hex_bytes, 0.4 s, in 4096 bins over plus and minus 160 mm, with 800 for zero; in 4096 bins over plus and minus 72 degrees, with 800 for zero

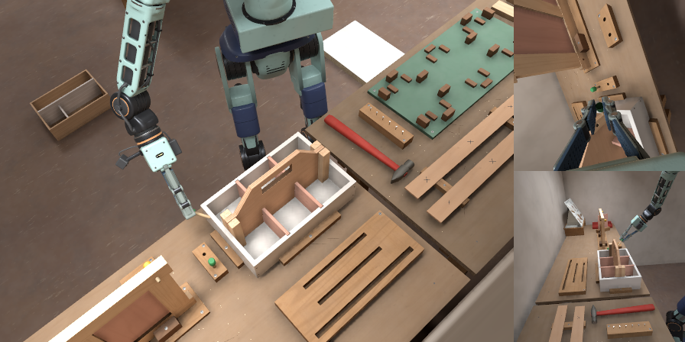R -265 944 494, 33 73 -60, -40 68 62, 16. Base. Camera 1092, -9 84 53, 99 10 0

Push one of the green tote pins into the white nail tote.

69990573B7C7762CEDFFF800800800
